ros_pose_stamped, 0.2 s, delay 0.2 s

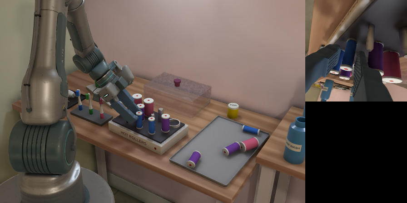R 465 88 92, 24 -60 -76, 93 36 2, 28. Base. Camera -367 -624 780, 68 53 -51, 60 -80 -2
pose: {position: {x: 0.4654, y: 0.0878, z: 0.0923}, orientation: {x: 0.535, y: 0.771, z: -0.189, w: 0.288}}
gripper: {position: 0.0282}
base: {forward: 0.0000, left: 0.0000, turn_left: 0.000}

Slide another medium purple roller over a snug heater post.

pose: {position: {x: 0.4641, y: 0.0919, z: 0.1435}, orientation: {x: 0.540, y: 0.780, z: -0.152, w: 0.277}}
base: {forward: -0.0001, left: 0.0001, turn_left: 0.000}
